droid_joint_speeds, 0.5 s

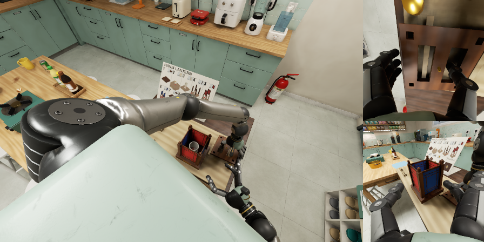R joints 27 49 -95 110 18 14 121, 339 36 213, 31 94 -13, 95 -32 -1, 85, tips 0 -52 145, 23 100 131, 0 50 147, -23 100 131. L joints 56 9 -85 47 -60 -18 42, 564 48 37, 2 -13 -99, -20 97 -13, 99, tips 0 60 145, 23 -58 147, 0 -57 147, -23 -58 147. Torso joints 918. Base. Head 42 55. Camera 108 47 853, 42 38 -82, 67 -74 0

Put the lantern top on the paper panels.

[0.00, 0.00, 0.00, 0.00, 0.00, 0.00, 0.00, 0.32, 0.000, 0.000, 0.000, 0.000, 0.000, 0.000, 0.000, 0.000, 0.000, 0.000, 0.000, 0.000, 0.00, -0.01, 0.00, -0.02, 0.00, 0.01, -0.01, 0.31, 0.000, -0.011, 0.000, 0.000, 0.017, 0.000, 0.000, 0.013, 0.000, 0.000, 0.017, 0.000, 0.000, 0.000, 0.000, 0.000, 0.00, 0.00]
